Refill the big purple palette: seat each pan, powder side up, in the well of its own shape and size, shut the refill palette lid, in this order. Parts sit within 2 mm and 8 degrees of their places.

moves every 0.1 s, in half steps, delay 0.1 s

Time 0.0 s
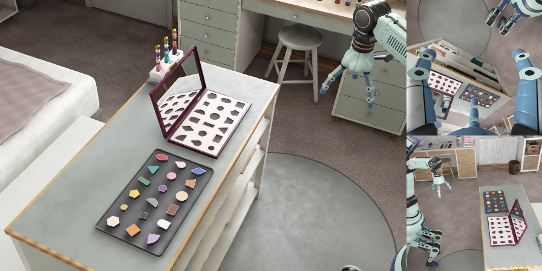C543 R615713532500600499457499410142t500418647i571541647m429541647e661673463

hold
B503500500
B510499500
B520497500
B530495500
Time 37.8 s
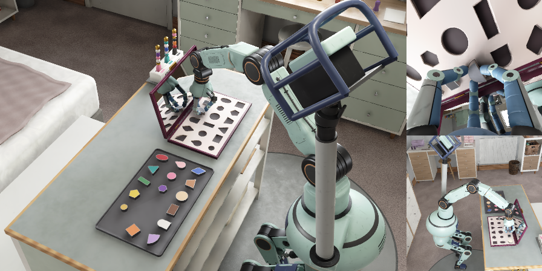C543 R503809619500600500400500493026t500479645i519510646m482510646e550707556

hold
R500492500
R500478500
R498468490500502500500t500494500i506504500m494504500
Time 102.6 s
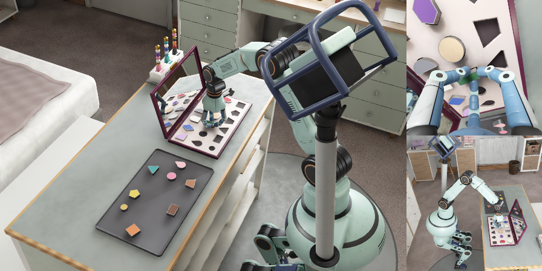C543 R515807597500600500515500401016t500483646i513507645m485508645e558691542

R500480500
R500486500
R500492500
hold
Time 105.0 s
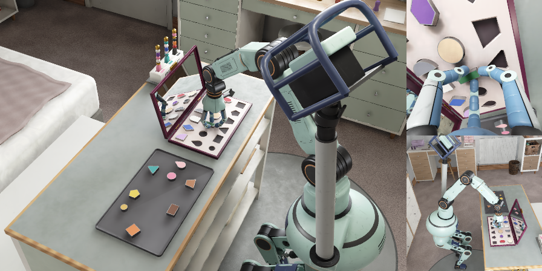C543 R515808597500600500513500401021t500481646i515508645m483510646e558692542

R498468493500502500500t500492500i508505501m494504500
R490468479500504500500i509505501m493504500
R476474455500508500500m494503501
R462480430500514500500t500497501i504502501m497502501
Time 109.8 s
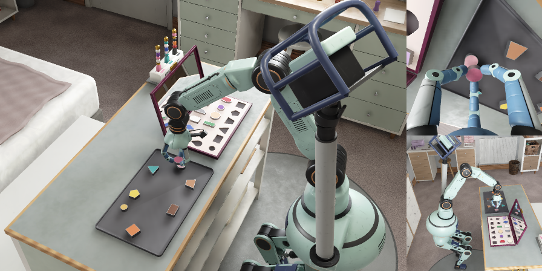C543 R484800542500600500462500407028t500478646i520511645m481511645e551687519

R548498601501504499500
R548502598501504499500
R549504599501504499500
R549504596501506499500
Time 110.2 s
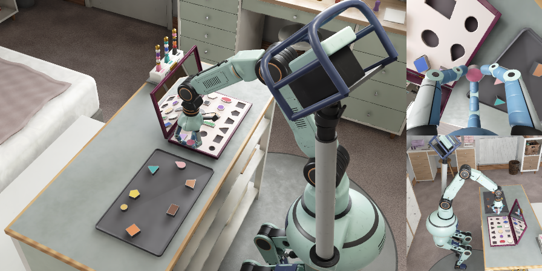C543 R495800564500600499459499409028t500478646i520511645m481511645e555686526

R545504589
R539506575501504499500
R527506553
R515504531
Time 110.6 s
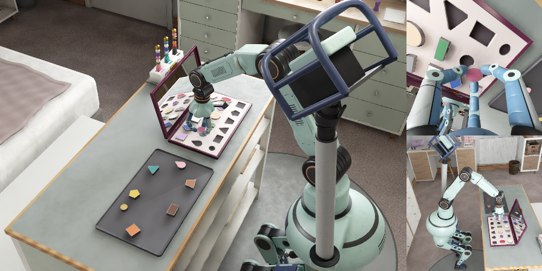C543 R504802582500600499456499410028t500478646i520511645m481511645e557688534

R506502514
hold
hold
hold
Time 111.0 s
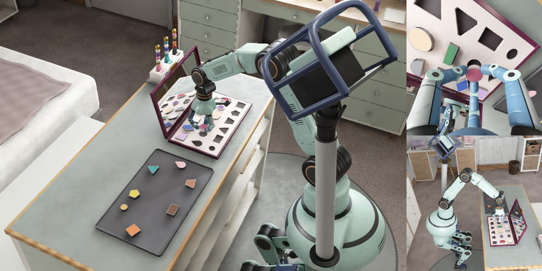C543 R505802585500600500456500410028t500478646i520511645m481511645e557689535

R500508500
R500516500
R500520500
R500520500
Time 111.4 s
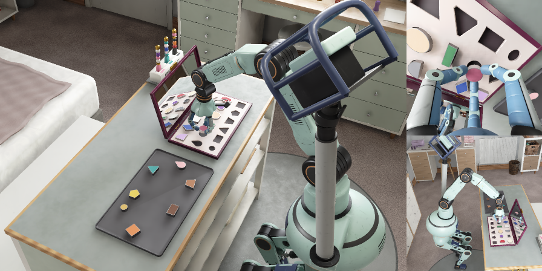C543 R505804585501600500456500410028t500478646i520511645m481511645e556689536

R500518500
R500514500
R500512500
R500508500
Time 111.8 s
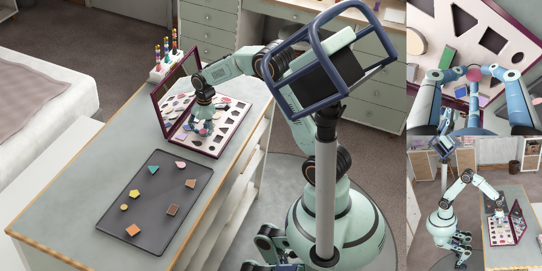C543 R505808585500600500456500410028t500478646i520511645m481511645e555691537

R500504500
hold
hold
Rt500504499i495497498m505497498
Rt500501500i499500500m501500500
Rt500498500i502501500m498501500
Rt500498500
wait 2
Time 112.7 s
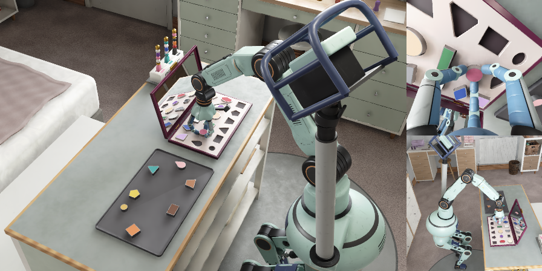C543 R505808585500600500456500410031t500476646i521512645m480512645e554691537

R500494500t500499500
R500478500
R497468494t500499500m499501500
R492468482500498500500t500498501i501501501m498501501
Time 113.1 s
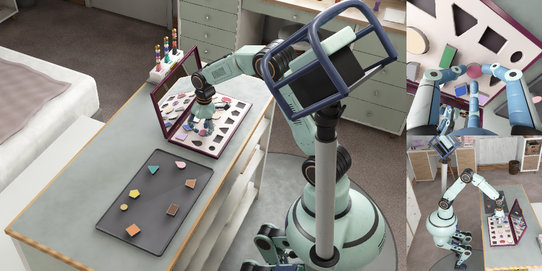C543 R505805585500600500456500410032t500475646i521512645m479512645e555690537

R481472459500494500500i502502501m497502501
R470480436500490500500t500498501
R464486419499488501500
R460492409499486501500t500499500
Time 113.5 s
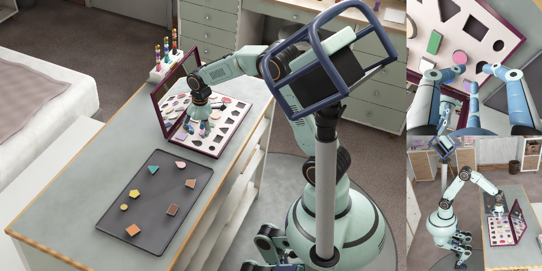C543 R500800574500600500461500408037t500473647i523513646m477513646e557687531

R457496406500486500500
R457504406500486500500
R460508415499488501500
R464510422499490501500
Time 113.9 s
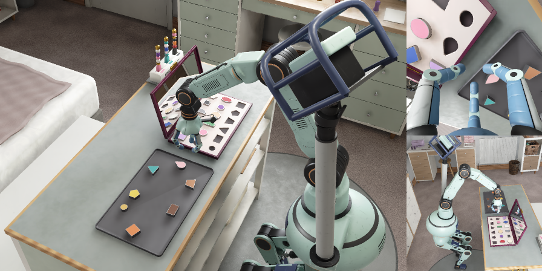C543 R491800554500600501471501404038t500473647i523514646m477514646e555685524

R473510438499492501500
R481508459499494501500
R490506479499496499500
hold
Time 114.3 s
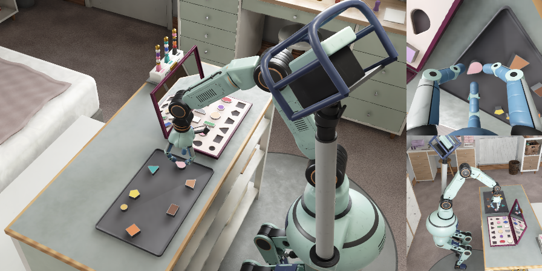C543 R485802542500600500476500403038t500473647i523514646m477514646e553686520

hold
R500500500
hold
R500506500
R500516500500498500500
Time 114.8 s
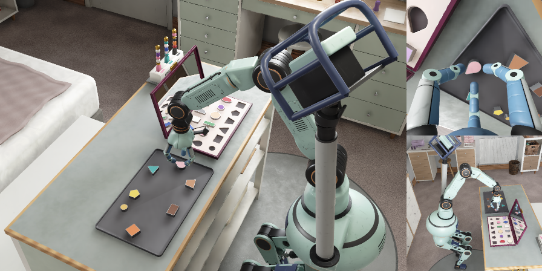C543 R485802541500600500477500403038t500473647i523514646m477514646e552686520

R500524500500496500500
R499528499
R500526500
R500520500
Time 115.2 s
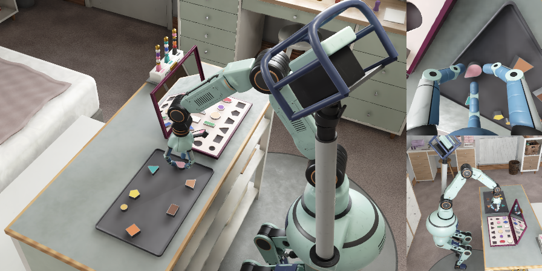C543 R485807541500600500478500402038t500473647i523514646m477514646e549688521

R500512500
R500506500
hold
Rt500506500i496497500m505497500
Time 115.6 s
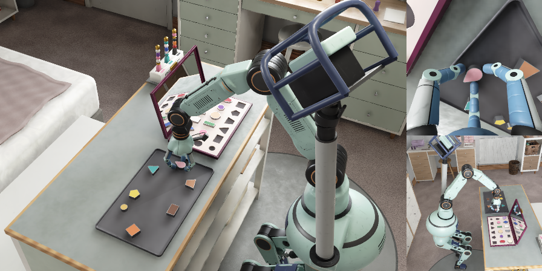C543 R485810541500600500478500402038t500473647i523514646m477514646e548689521

Rt500502500i499499500m501499500
Rt500505498i494497498m506497498
Rt500505500i496498500m504498500
hold
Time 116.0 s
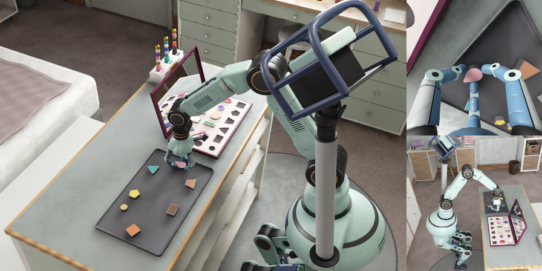C543 R485810541500600500478500402031t500476646i521512646m479512646e548689521

Rt500499500i500499500m500499500
Rt500503498i495497497m505497497
Rt500507496i490494495m510494495
Rt500509496i490494495m511494495
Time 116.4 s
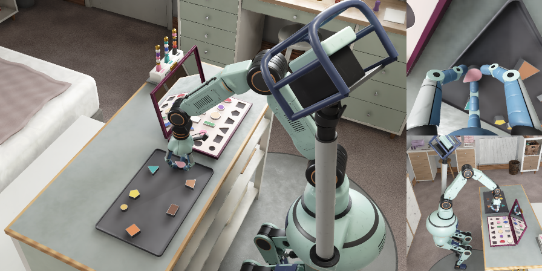C543 R485810541500600500478500402028t500478646i519511646m481511646e548689521

hold
hold
R500482500t500507497
R501466501m509494496
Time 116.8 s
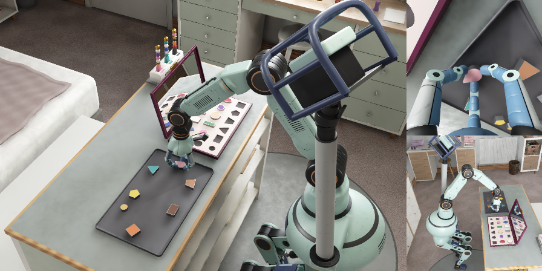C543 R485810541500600500478500402026t500479646i518510645m482511646e548689521

R510464515500496500500
R518470536500494500500
R534478568500492500500
R548484595500488500500
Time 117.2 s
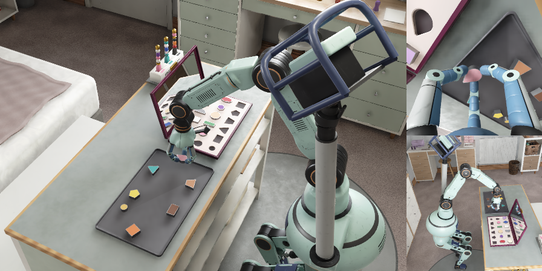C543 R487803545500600500481500402026t500479646i518510645m482510646e552686521

R552494599500486500500
R547502589500488500500
R534506566501490499500
R519506541
